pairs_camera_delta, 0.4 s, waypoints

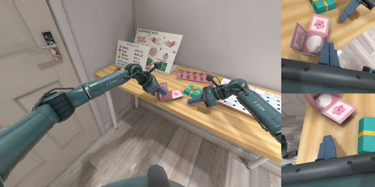R 268 43 620, -68 33 65, 40 -59 71, 0. L 120 -6 601, 72 43 54, 18 64 -74, 0. Base. Camera 453, 0 -77 -64

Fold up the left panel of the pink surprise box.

R: position x=+0 y=+0 z=+0 grip=+1 | L: position x=-12 y=-5 z=+5 rotation rx=+0.3 ry=+14.3 rz=+9.2 grip=-1 | base forward=+0 left=+0 turn_left=+0.0
